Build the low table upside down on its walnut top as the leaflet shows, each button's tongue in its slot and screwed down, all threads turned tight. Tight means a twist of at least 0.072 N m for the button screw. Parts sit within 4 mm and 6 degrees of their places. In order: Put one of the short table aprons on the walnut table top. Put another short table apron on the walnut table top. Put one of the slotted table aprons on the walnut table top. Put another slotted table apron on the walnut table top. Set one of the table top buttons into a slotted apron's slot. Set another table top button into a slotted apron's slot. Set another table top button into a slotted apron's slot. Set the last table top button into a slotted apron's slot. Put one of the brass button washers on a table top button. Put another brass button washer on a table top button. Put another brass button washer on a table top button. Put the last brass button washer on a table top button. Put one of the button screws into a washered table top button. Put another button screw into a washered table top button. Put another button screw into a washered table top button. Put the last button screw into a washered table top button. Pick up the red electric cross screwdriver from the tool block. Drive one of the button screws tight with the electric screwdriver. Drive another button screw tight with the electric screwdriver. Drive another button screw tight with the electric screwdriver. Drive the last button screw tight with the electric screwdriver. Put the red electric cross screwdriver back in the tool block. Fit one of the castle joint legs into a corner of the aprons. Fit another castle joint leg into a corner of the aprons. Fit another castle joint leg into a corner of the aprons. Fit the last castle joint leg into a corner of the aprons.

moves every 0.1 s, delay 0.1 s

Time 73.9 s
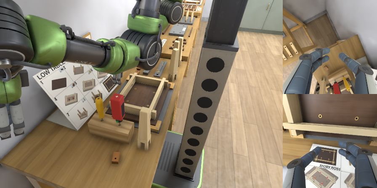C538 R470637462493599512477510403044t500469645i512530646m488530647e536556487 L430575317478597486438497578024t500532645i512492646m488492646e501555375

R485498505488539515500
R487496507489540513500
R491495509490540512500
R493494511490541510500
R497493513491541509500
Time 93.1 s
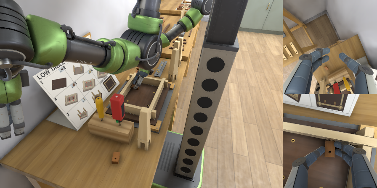C538 R493651467455589499504503600022t500480646i512519647m488519647e584552512 L430574317478597486438497578024t500532645i512492646m488492646e501555375

Rt500509497i500492498m500494498
Rt500514495i500489497m500492497
Ri500491497m500491497
R502499499499502495500m500490496
R503498499498503490500m500488496
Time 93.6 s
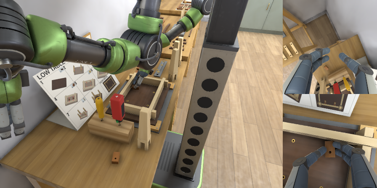C538 R493651467455589499504503600017t500483644i512515646m488519647e584552513 L430574317478597486438497578024t500532645i512492646m488492646e501555375

R503498498498505486500i500492497
R503499499499506484500t500506498i500494498m500492497
R503500499499506483500
R503500499499506483500
R503501499499506483500
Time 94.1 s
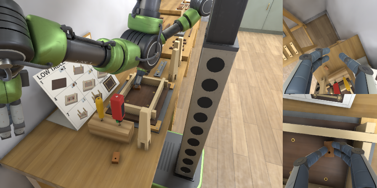C538 R495650466474596500512504599012t500485643i512513645m488516646e582553510 L430575317478597486438497578024t500532645i512492646m488492646e501555375

R504501499499506484500
R503502499499506484500
R504503499499506483500
R504504499498505483500
R504505499498506483500
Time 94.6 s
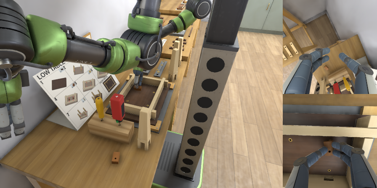C538 R496650466496600499521502598011t500485643i512513645m488513644e576555507 L430574317478597486438497578024t500532645i512492646m488492646e501555375

R504507499499506483500
R503508500499506483500
R501509501499505483500
R500509502499505484500
R501509502499504488500t500502500i500497500m500498500
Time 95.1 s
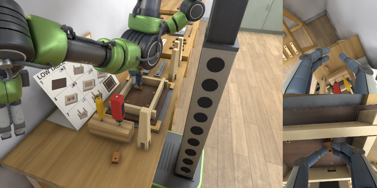C538 R496650465519598496529498596011t500486642i512514644m488514645e567557503 L431574317478597486438497578024t500532645i512492646m488492646e501555375

Rt500500501i500499501m500500501
hold
hold
hold
hold
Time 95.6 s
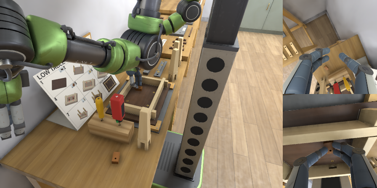C538 R496650465526596494532497595012t500486642i512514645m488515646e562558501 L431575317478597487438497578024t500532645i512492646m488492646e501555375

hold
R503505502
R502501501500500500500t500499500i500499500m500499500
R503497500501498504500t500498500i500501500m500502500
R504494499502497509500t500497500i500503500m500504500
R507492498504495514500t500496500i500505500m500505500
R509493497506494517500t500493501i500508501m500509500
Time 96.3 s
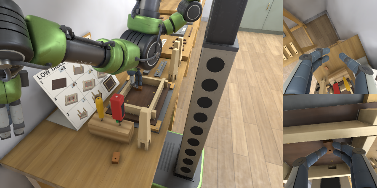C538 R496649465523597496530497595015t500484642i512515645m488516646e565557502 L430575317478597486438497578024t500532645i512492646m488492646e500555375

R509495498506494516500t500492502i500508501m500508500
R507496498505495514500t500493502i500506501
Rt500495502i500504501m500503501
R503499500t500497501
Ri500502501
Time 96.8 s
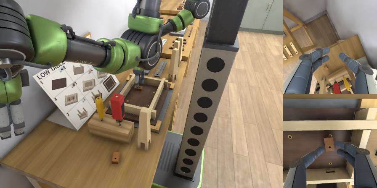C538 R498647464502600504524495597033t500475645i512525646m488525646e574555508 L431574317478597486438497578024t500532645i512492646m488492646e500555375

R501500501t500499500
Ri500501500
hold
hold
R501503500500499501500
R501507500
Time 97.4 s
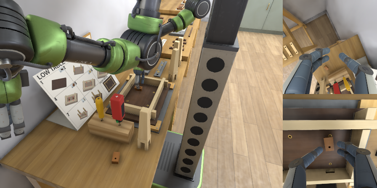C538 R498647464501600504524496597036t500473645i512526647m488526647e575555508 L430574317478597486438497578024t500532645i512492646m488492646e500555375

R502512500500498501500
R502514500499498500500
R501512500
R501508501
R501504501
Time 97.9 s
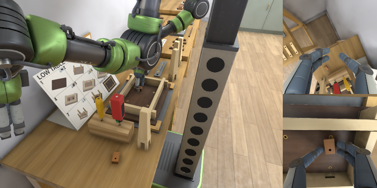C538 R498652464501600504521496598036t500473645i512526647m488526647e573555508 L430574317478597486438497578024t500532645i512492646m488492646e501555375

hold
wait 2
Rt500504500i500495500m500494499
hold
Rt500504500i500495500m500495500
Rt500504500i500495500m500496500
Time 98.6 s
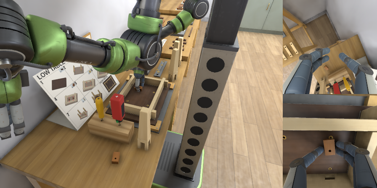C538 R498653464501600504521496598030t500476645i512523647m488522646e573555507 L430574317478597486438497578024t500532645i512492646m488492646e501555375

Rt500504500i500495500m500496500
Rt500504500i500495500m500495500
Rt500501500i500499500m500499500
Rt500506498i500496498m500496498
Rt500511496i500492497m500492497
Rt500513495i500491496m500491496
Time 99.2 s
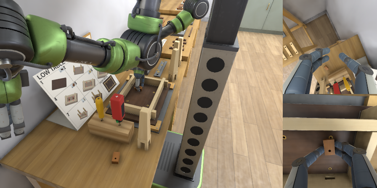C538 R499652464501600504521496598023t500479645i512519647m488519647e573555507 L430574317478597486438497578024t500532645i512492646m488492646e501555375

R501499500i500490497m500490497
R501497500
R497497503501503500500
R489498507501509500500
R486499508501512500500
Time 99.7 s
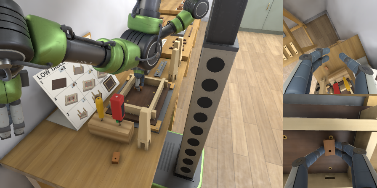C538 R498652464501600504522496597021t500480645i512519646m488518646e573555508 L430574317478597486438497578024t500532645i512492646m488492646e501555375

R490499506500509500500
hold
hold
hold
hold
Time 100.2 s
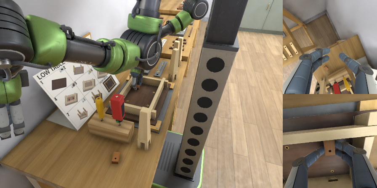C538 R495652466501600504532496595021t500480645i512519646m488518646e572556506 L430575317478597486438497578024t500532645i512492646m488492646e501555375

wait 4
R499501501
R498502501
R497503502
R497502502
R497501502
R497500502
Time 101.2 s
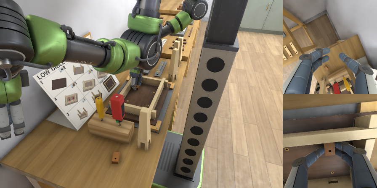C538 R494653466501600504532496595021t500480645i512519646m488518646e571556506 L430575317478597486438497578024t500532645i512492646m488492646e501555375

R497500502
R497500502
hold
hold
hold
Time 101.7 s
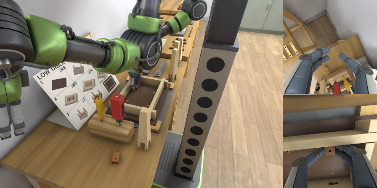C538 R492653467501600504532496595021t500480645i512519646m488518646e570556505 L430575317478597486438497578024t500532645i512492646m488492646e501555375

Rt500508498i500492498m500492498
Rt500503499i500497499m500497499
Rt500499500i500501500m500501500
Rt500498500i500502500m500502500
Rt500497500i500503500m500503500
Rt500497500i500504500m500504500
Ri500504500m500504500
hold
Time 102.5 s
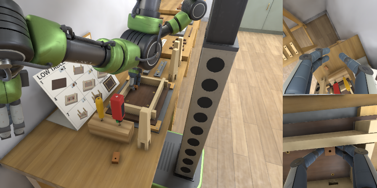C538 R492653467501600504532496595030t500476645i512523647m488522647e570556505 L430575317478597486438497578024t500532645i512492646m488492646e501555375

Rt500499500m500502500
R501496501t500499500
R501492501
R501481501
R501472500t500499500
R501469500
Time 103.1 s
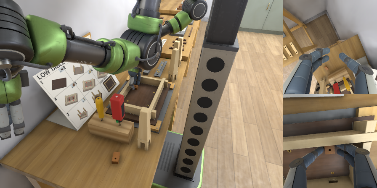C538 R492650467501600504532496595033t500475645i512525647m488525647e571556505 L430575317478597486438497578024t500532645i512492646m488492646e501555375

R501472500
R501482501
R501491501
R501497501
hold
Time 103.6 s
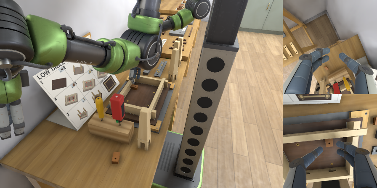C538 R492640467501600504532496595034t500474645i512525647m488525647e574555506 L430574317478597486438497578024t500532645i512492646m488492646e501555375

hold
R501496505 L507502505501497500500t500493500i500485500m500485500
R500491512 L515507510502494499500t500496500i500481500m500481500
R500485528502501501500 L527518518504488498500
R499482544503502501500 L537528525506482496500
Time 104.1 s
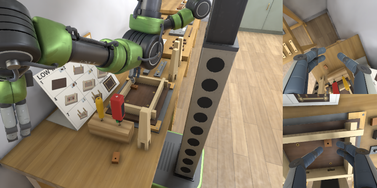C538 R492639469501600504532495595034t500474645i512525647m488525647e575555506 L433576319480597487435496576033t500528645i512478646m488478647e502555376

R499480559504502501500 L543539531508477495500
R499480569505503501500 L544546533508474494500
R498480573506503502500 L541553532507476494500
R498481575506503502500 L537557530505478495500
R499481575506502502500 L534561529504481495500
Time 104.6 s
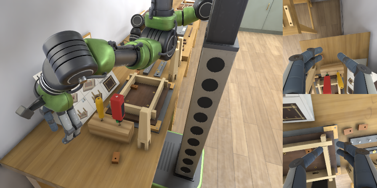C538 R491630495499600510536491593034t500474645i512525647m488525647e581554497 L450594331490599493413495550039t500528645i512473646m488473647e515558395

R501481575506502502500 L533563528504483496500
R508483573505502501500 L532564528503485496500
R517485572505502501500 L532564528503485496500
R526487570505502501500 L531564528502485496500
R533488569504502501500 L531563527502485496500
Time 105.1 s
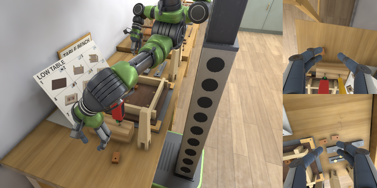C538 R493623526497599516539486591034t500474645i512525647m488525647e573555485 L464621343498600497404499527039t500528645i512473646m488473647e526556412

R537489568504502501500 L530561525502486496500
R539490568504502500500 L526557522501488496500
R539490568504502500500 L519545517501491497500
R537490567504502500500 L512532511500494498500
R536491566505502501500 L507517506
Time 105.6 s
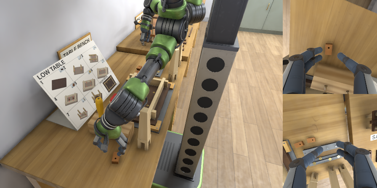C538 R509619555495598521542483589034t500474645i512525647m488525647e561556483 L475645352504600500400504509039t500528645i512473646m488473647e529554419

R533492562505503501500
R528495550505503501500
R521497536504502501500
R512498520
L500500499
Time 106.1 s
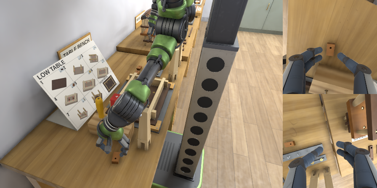C538 R520616577494596527545479587034t500474645i512525647m488525647e553558493 L476648354504600499400504507039t500528645i512473646m488473647e529554420

hold
hold
hold
hold
L500507498
L500514497501500500500
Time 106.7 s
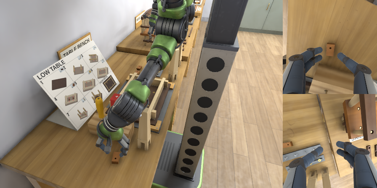C538 R521616578494596527545478586034t500474645i512525647m488525647e553558494 L476648354504600499400504507039t500528645i512473646m488473647e529554420

L500522496
L500526496
L500523497
L500516499
hold
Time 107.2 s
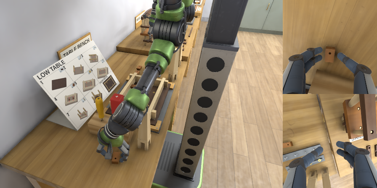C538 R521616578494596527545478586034t500474645i512525647m488525647e553558494 L475657352504600500400504507039t500528645i512473646m488473647e527555415

hold
hold
hold
Lt500495500i500505500m500505500
hold
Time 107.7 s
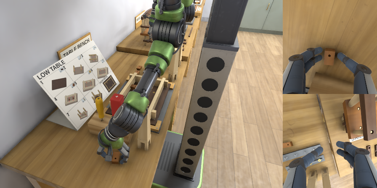C538 R521616578494596527545478586034t500474645i512525647m488525647e553558494 L475658352504600500400504507038t500528645i512473646m488473647e526556414

Lt500495500i500505500m500505500
Lt500495500i500505500m500505500
Lt500495500i500505500m500505500
Lt500495500i500505500m500505500
Lt500499500i500501500m500501500
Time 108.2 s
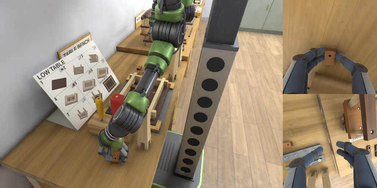C538 R521616578494596527545478586034t500474645i512525647m488525647e553558494 L475658352504600500400504507023t500521646i512480647m488480647e526556414

Lt500495498i500504499m500504499
Lt500490496i500507497m500507497
Lt500487494i500510496m500510496
Lt500488495
L501497500t500488496i500510497m500510497
L500493500
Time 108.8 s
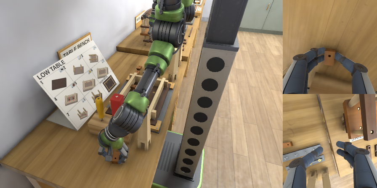C538 R521616578494596527545478586034t500474645i512525647m488525647e553558494 L475658352504600500400504507021t500519644i512481646m488481646e526556414

L499488501500501500500
L493481506500506500500
L484473514500513500500
L471468524500522500500
L460467535501530501500
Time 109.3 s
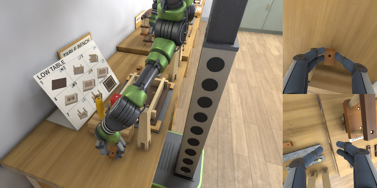C538 R521616578494596527545478586034t500474645i512525647m488525647e553558494 L472651355504600499401504516021t500519645i512481646m488481646e529555416

L451467542501537501500
L446468546501540501500
L444468547501542501500
L444468548501542501500
L446469548501542501500
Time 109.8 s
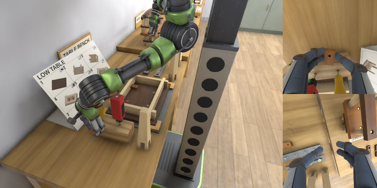C538 R521616578494596527545478586034t500474645i512525647m488525647e553558494 L451637373503600497424504565021t500519645i512481646m488481646e534556407

L449470549501542501500
L462475551501539501500
L482483555501535500500
L506493559501531500500
L527501562501527500500
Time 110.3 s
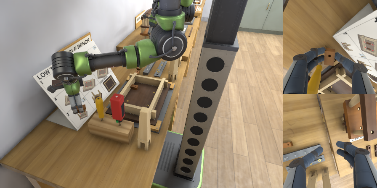C538 R521616578494596527545478586034t500474645i512525647m488525647e553558494 L435627395501600496471504596021t500519645i512481646m488481646e524558397

L540506564501525500500
L546508565501523500500
L547509565501523500500
L548510565501523500500
L549510563500522500500
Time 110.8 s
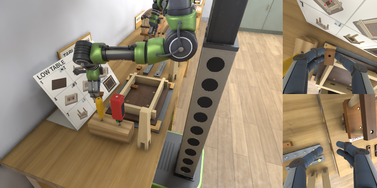C538 R521616578494596527545478586034t500474645i512525647m488525647e553558494 L451630423499600495507505600021t500519645i512481646m488481646e533557392

L551510560500520500500
L556510552501517499500
R501500499 L563511543501512499500
L570512533
L575512526
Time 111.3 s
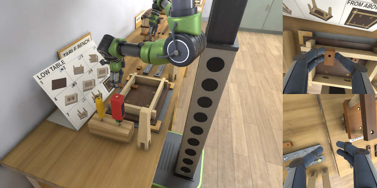C538 R521616578494596527545478586034t500474645i512525647m488525647e553558494 L474634446498600494531506595021t500519645i512481646m488481646e534555381

L577512522
L578512521
L574513520
L567516518
L553521514
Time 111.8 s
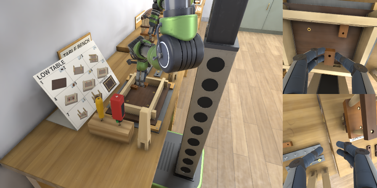C538 R521616578494596527545478586034t500474645i512525647m488525647e553558494 L505639455498600494533506594021t500519645i512481646m488481646e526553365

L536527509
L520528504501500499500
L509524502
L503516500
hold
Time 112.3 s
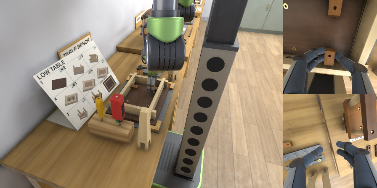C538 R521616578494596527545478586034t500474645i512525647m488525647e553558494 L517649459498600495533505594021t500519645i512481646m488481646e517554367

hold
hold
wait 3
Lt500489496i500511496m500511496
hold
hold
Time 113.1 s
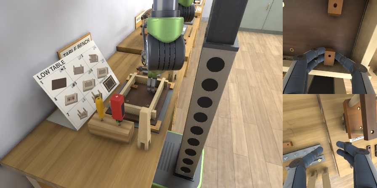C538 R521616578494596527545478586034t500474645i512525647m488525647e553558494 L517651458499600495533505594021t500519645i512481646m488481646e517554368

L500502501500500501500
L500504501
L501505501
L502504500
L503503499
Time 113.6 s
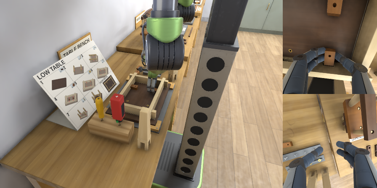C538 R521616578494596527545478586034t500474645i512525647m488525647e553558494 L517652459498600495533505594021t500519645i512481646m488481646e516554369

L503502498
L504501498
L505500498
L505500498
L505500498
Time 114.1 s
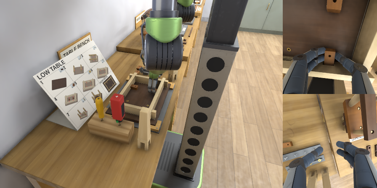C538 R521616578494596527545478586034t500474645i512525647m488525647e553558494 L519653458498600495533505594021t500519645i512481646m488481646e516555369

hold
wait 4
L500500499
hold
hold
Lt500492498i500508498m500508498
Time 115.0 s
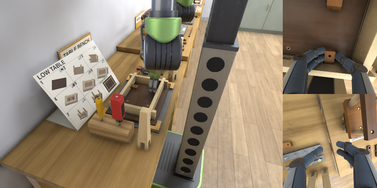C538 R521616578494596527545478586034t500474645i512525647m488525647e553558494 L520653458498600495533505594021t500519645i512481646m488481646e515554368

Lt500497499i500503499m500503499
L500500499t500501500i500499500m500499500
Lt500502500i500498500m500498500
Lt500503500i500497500m500497500
Lt500503500i500497500m500497500
Lm500497500
Lt500502500i500498500
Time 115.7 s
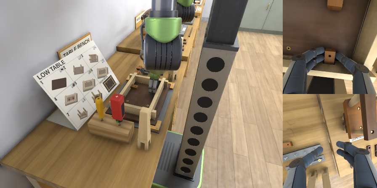C538 R521616578494596527545478586034t500474645i512525647m488525647e553558494 L519653458498600495533505594030t500524645i512477646m488477646e515554368

Lt500502500i500498500m500498500
L501497499
L501492499
L501481499
L500472500
L500469500
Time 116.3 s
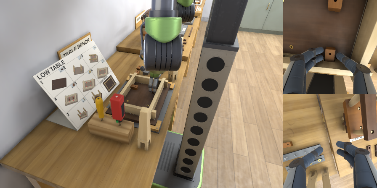C538 R521616578494596527545478586034t500474645i512525647m488525647e553558494 L520649458498600495533505594034t500526645i512475646m488475646e515554367

L500472499
L500481500
hold
hold
hold
